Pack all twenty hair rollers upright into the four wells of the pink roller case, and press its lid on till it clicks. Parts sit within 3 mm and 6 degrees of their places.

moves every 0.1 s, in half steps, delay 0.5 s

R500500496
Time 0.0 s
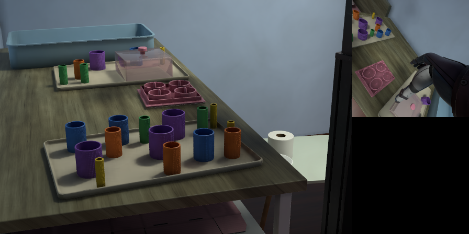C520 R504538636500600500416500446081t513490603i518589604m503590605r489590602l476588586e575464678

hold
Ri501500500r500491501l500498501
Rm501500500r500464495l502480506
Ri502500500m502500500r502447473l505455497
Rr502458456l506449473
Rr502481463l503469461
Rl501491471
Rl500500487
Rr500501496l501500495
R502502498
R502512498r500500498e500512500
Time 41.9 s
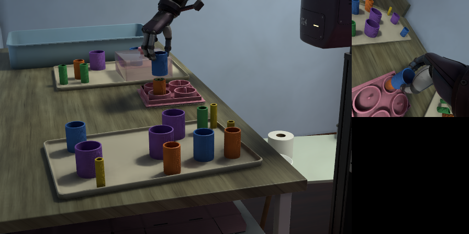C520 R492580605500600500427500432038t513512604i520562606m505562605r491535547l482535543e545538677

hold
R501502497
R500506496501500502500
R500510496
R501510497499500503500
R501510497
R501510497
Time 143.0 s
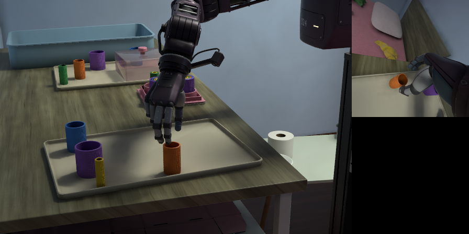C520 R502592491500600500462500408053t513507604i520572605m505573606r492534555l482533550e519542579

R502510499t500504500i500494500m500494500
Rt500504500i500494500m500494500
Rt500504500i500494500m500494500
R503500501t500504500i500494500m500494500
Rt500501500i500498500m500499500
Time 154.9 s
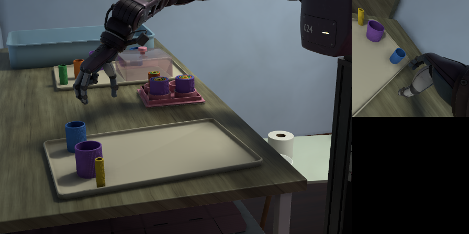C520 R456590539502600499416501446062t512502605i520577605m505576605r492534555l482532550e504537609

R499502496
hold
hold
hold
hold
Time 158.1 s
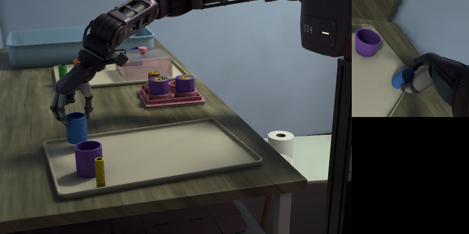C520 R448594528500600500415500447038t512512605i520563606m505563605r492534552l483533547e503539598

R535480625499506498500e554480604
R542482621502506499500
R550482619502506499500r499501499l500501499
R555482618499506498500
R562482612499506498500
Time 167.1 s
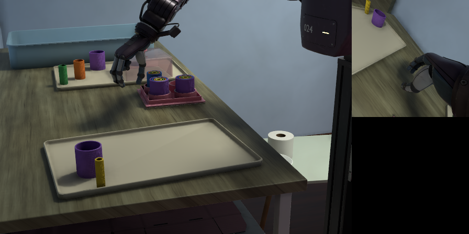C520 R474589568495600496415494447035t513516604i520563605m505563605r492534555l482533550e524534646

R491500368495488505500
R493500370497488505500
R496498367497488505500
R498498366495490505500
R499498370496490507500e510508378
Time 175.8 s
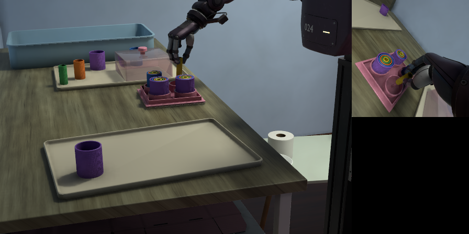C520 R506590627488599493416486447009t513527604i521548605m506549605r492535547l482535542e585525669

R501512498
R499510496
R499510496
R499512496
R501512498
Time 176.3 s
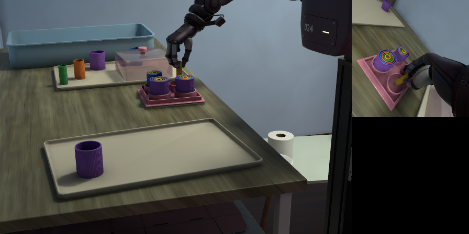C520 R505593627492600494416490447009t513527604i521548605m506549605r492535547l482535542e582525669

R499510498
R499512498
R499510496
hold
hold
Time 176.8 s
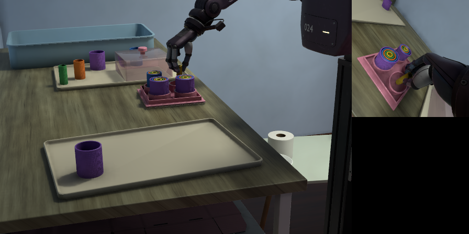C520 R505596627493600494416491447009t513527604i521548605m506549605r492535547l482535542e581525669

R501500498
hold
Rt501506498i499496499m500497499r500501500
R499502496t500501500i500499500m500499500r500501500
R499504496t500498500i500502500m500502500r500499500
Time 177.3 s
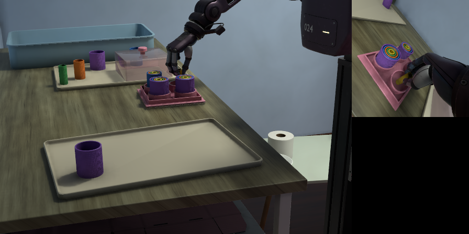C520 R505599627492600494416490447009t513527604i521548605m506549605r492535547l482535542e580526669

Rt500497500i500504500m500504500r500499500
Rt500493500i501510500m500510500r500499501l500499501
Rt500492500i500510500m500510500r500498502
Rt499496500i499506500m500506500r500499505l500499503
hold
Rr500500503l501499505
Rr499501503
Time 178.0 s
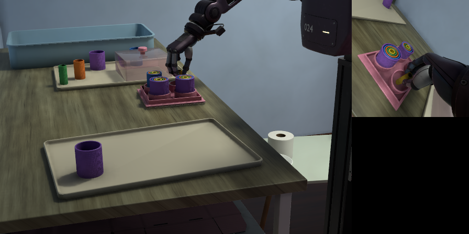C520 R505599627492600494416490447015t513524604i521552605m506552605r492535547l482535542e579526669

Rr499501503l500499503
R499490498t500491500i500509500m500509500r500500502
R499466498t500479500i500521500m500521500r500500502l500500501e516494500
R495440489i500520500m499520500e518492499
R482422472e502496499
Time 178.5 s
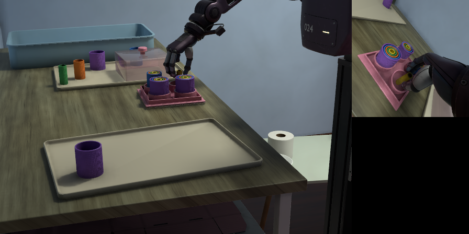C520 R505599627492600494416490447029t513519604i520559605m506560605r492533552l482534546e579526669

R465428445502498499500
R442458414501496498500m500501500
R429488392501496498500
R429500384502496499500
R433500379502496499500
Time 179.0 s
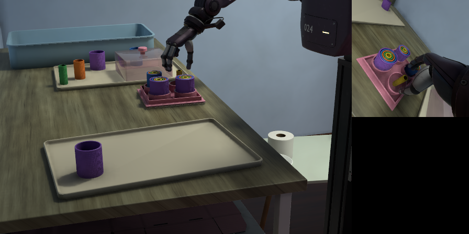C520 R505593627492600494416490447063t512502605i520577606m506577606r492534555l482533550e582525669

R437498378502494499500
R441498377502494499500
R445502376502496499500
R449502375502496499500e393510412
R453502374502496499500e405508405
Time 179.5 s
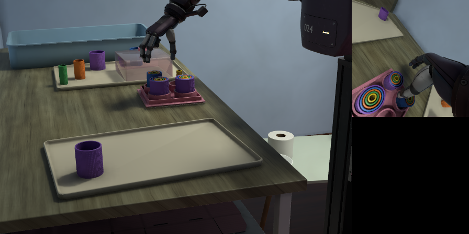C520 R491583605494600495417493444071t512498604i520581606m505581605r491534556l482533550e559528667

R456500371502494499500e416510398
R462502371502494499500e426510389
R466502370502496499500e437506384
R470502369502496499500e448504379
R474502368502494499500e459502374
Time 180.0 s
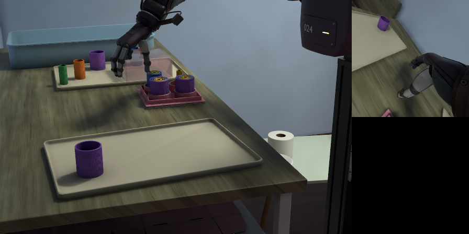C520 R475583572496600497420495441071t512498604i520581606m505581605r491534556l482533550e526533647

R478502369
R482502368500496500500
R486502367500494500500
R490506374
R494518390501496502500
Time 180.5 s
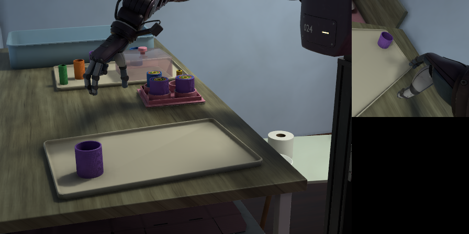C520 R465583538499600498422498437071t512498604i520581606m505581605r491534556l482533550e507535617

R497530418
R498536459501498502500
R497532490
R499520502
hold
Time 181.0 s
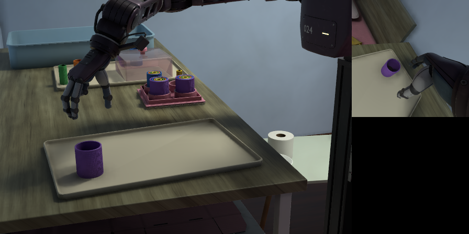C520 R460584503501600500425500434071t512498604i520581606m505581605r491534556l482533550e503537581

R502500499
hold
hold
hold
R505498503
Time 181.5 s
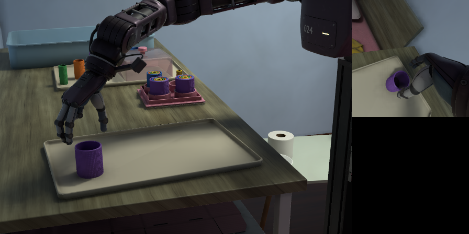C520 R460592492500600500426500433071t512498604i520581606m505581605r491534556l482533550e507541568

hold
hold
hold
hold
hold
hold
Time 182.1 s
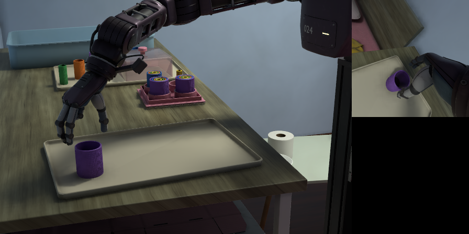C520 R460592492500600500426500433071t512498604i520581606m505581605r491534556l482533550e507541569

R503512497t500506500i500496500m500496500e503502497
R503524497e505508495
R503532497t500505500i500496500m500495500e507516494
R502534499t500505500i500496500m500495500e504516493
R502524499t500505500i500496500m500495500
R502512499t500505500i500496500m500495500
Rt500505500i500496500m500495500
R504500499t500504500i500496500m500495500
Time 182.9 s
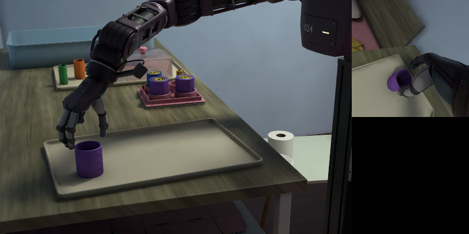C520 R460595492500600500426500433063t513503604i520578606m505578605r491534556l482533550e507542568

Rt500499500i500496500m500495500
Rt500501500i500501500m500499500
Rt500506500i500499500m500499499r500500499
R502496499t501512499i500497500m500497499r500500497l500500498
R502484499t501514499i499495500m500494499l501500498
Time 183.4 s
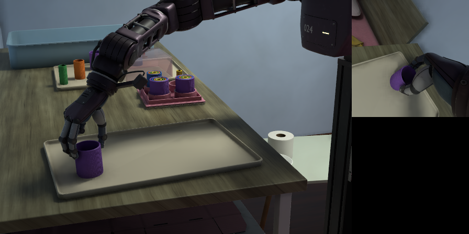C520 R460600492500600500426500433050t513509604i520572606m505571606r491534556l482533550e508545567

R502472499t500512499
R502468499t500512499i499493500m500492499r500500498l501501498
R502470499r500500498
R504482499r500500498l500500498
Rm500493499r500500498l500500498
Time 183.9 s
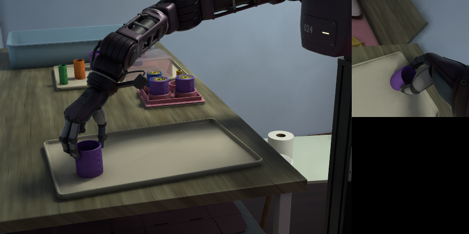C520 R460599492500600500426500433048t513510604i520571606m505570605r492534553l482533548e508544567

R502498499
Rr500500498l500500498
hold
B499495498
Ri500494499r500501499l500501499 B498485496
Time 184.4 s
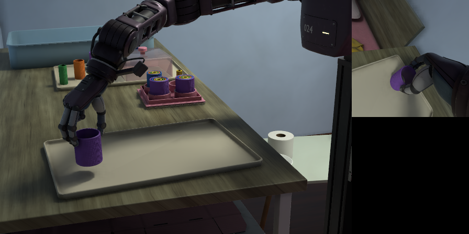C520 R460593492500600500426500433047t513510605i520570606m505569605r492534550l482534545e507541568

B496475493
B494465490
B492457487
Rr500501499 B491449485
B490444483
B489440482
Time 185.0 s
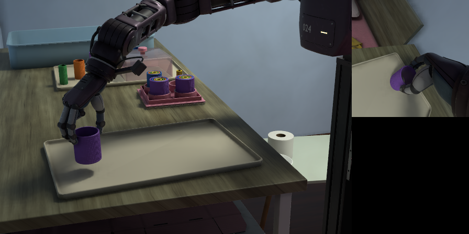C520 R459593496500600500426500433047t512510605i520570605m505569605r492534548l482534543e506541571

B489437482
B489436482
B488437481
B489440482
B490445484
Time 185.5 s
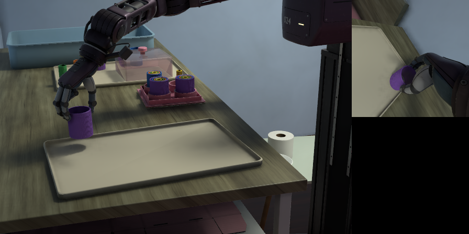C520 R448593536500600500422500438047t512510605i520570605m505569605r492536547l482535543e500541609

B491451486
B493459488
B495468490
B496477493
B497487496
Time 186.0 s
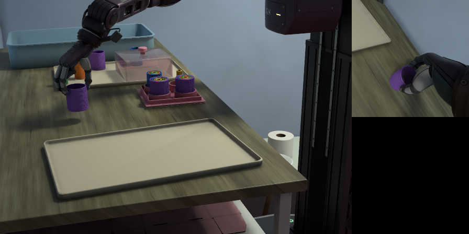C520 R439593577500600500418500443047t512510605i520570605m505569605r492536547l482535543e496541642

hold
hold
hold
hold
hold
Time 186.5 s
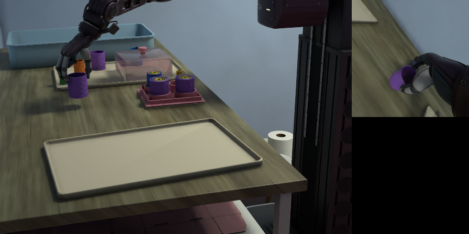C520 R436593601500600500416500446047t512510605i520570605m505569605r492536547l482535543e495541667

hold
hold
R522490505500496500500
R545478517500490500500
R573468531500482500500
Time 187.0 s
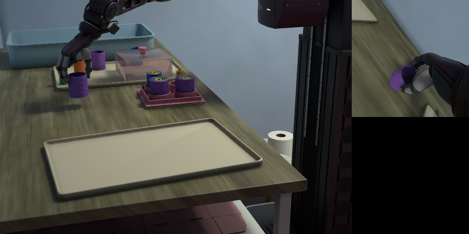C520 R436593602500600500416500446047t512510605i520570605m505569605r492536547l482535543e495541669

R597464540500476500500
R610462545500474500500e503476595
R615460545501474497500
R614462543501474497500
R612468544501472497500
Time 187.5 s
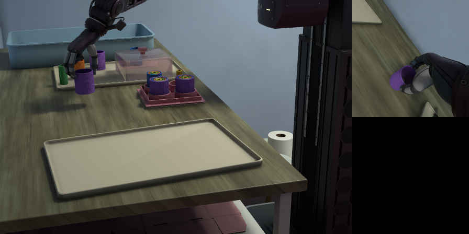C520 R444590605500600500420500440047t512510605i520570605m505569605r492536547l482535543e494539679

R601478540501474497500
R591490536501478497500e517488547
R566502525501484497500
R543508513501490497500
R522508505
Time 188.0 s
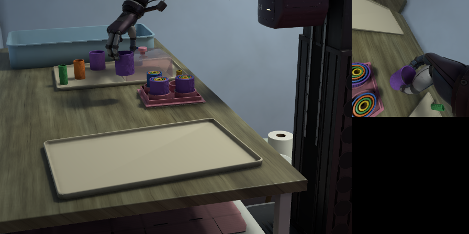C520 R472580617499600499436499423047t512510605i520570605m505569605r492536547l482535543e497535702

R509504500502498499500
hold
R502498499
hold
hold
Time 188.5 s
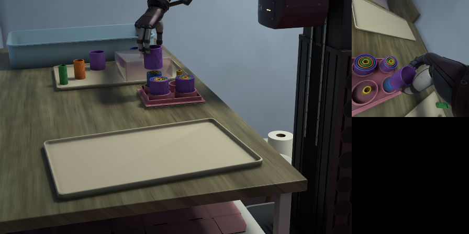C520 R487580623500600500446500416047t512510605i520570605m505569605r492536547l482535543e499534710

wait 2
R501502497498500501500
R501508497497500503500
R502510499497500503500
R502510499497500503500
R502510499
R502512499
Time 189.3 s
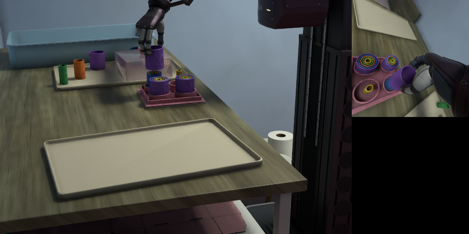C520 R487581623500600500446500416047t512510605i520570605m505569605r492536547l482535543e500534711

R502512499
R502512499
R503510497
R501510497
R502512499t502513498m500494499
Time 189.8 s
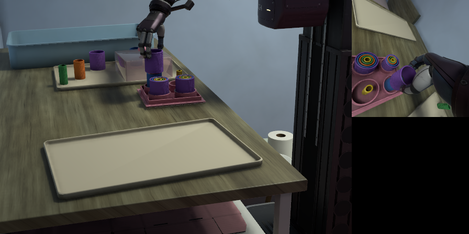C520 R487583623498600498446497416047t512510605i520570605m505569605r492536547l482535543e500536711

R502512499
R502510499
R502510499
R502512499
R502512499
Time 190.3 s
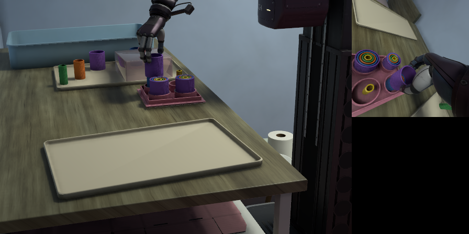C520 R487586623498600498446497416047t512510605i520570605m505569605r492536547l482535543e500538711

R502510499
R502510499t500513499i499494500
R502510499
R502510499
R503512497
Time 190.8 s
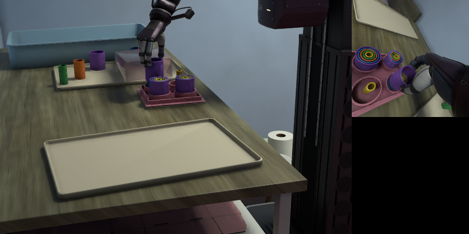C520 R487590623498600498446497416047t514510604i520570605m505569605r492536547l482535543e501540711

R503512497
R502510499
R502510499
R502512499
R502512499t499513499
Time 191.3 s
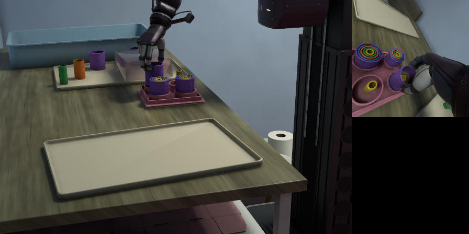C520 R487593623498600498446497416047t513510604i520570605m505569605r492536547l482535543e501542711

R502510499
R502510499
R501510497
R501506497
hold
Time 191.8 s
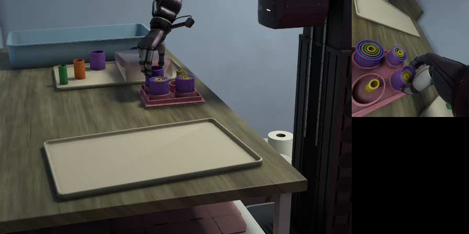C520 R487596623498600498446497416047t513510604i520570605m505569605r492536547l482535543e501544711

hold
R502502499t501510499i500496500m500495499
R502504499t500503500i500499500m500498500
Rt500499500i500501500m500501500
Rt500497500i500503500m500503500
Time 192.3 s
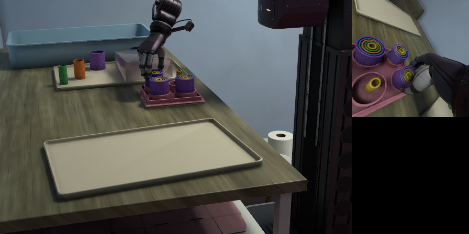C520 R487598623498600498446497416047t512510605i520570605m505569605r492536547l482535543e501546711

Rt500495500i500505500m500505500
R502498499t500492500i500507500m500507500r500500501l500500502
R502490499t501494500i500504500r500499505l500499503
R501480497r500500504l500498505
R501470497r500499502l500499503
R502468499r500500502l500500502e497476503
R502478499l501500501e498480505
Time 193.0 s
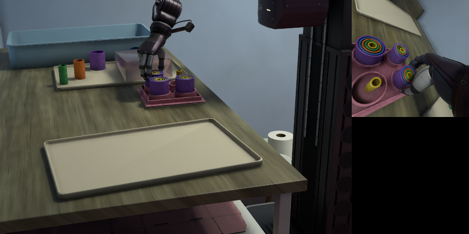C520 R487599623498600498446497416054t512507605i520573605m505573605r492536547l482535543e501546711

Rr500500502l501500502
hold
Rr500500502
Rl500500501
hold
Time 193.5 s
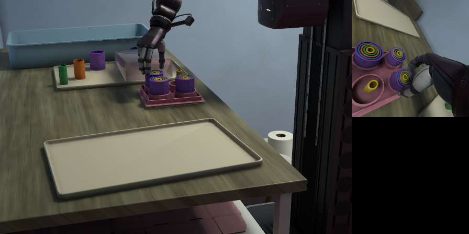C520 R487593623498600498446497416065t513501605i520577605m505578605r492535552l482533548e501542711

Rr500499501
R503500497
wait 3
R479490507500508500500t500510500i500490500m500490500
R451482518500516500500t500504500i500499500m500498500
R418486533500528500500i500498500m500497500
